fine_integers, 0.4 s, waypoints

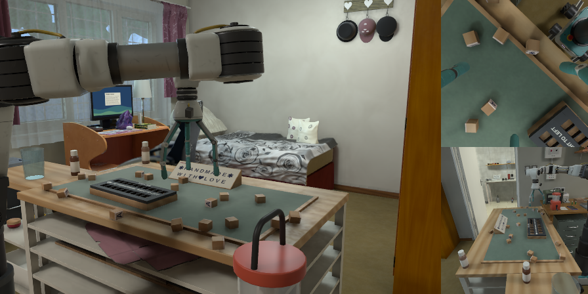R 465 -244 148, -4 -5 -100, -18 98 -5, 150, tips 0 -81 200, 71 41 200, -70 41 200. Base. Camera -362 -863 398, 84 52 -17, 53 -85 0
46541,-24356,14805,2728,-30866,774,15002,0,-8132,19978,7051,4082,19988,-7048,4081,19989,0,0,0

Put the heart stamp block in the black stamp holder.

48008,-30983,12363,12633,-25038,2484,11630,0,-6276,19976,5498,3130,19981,-5495,3129,19982,-3,0,-1
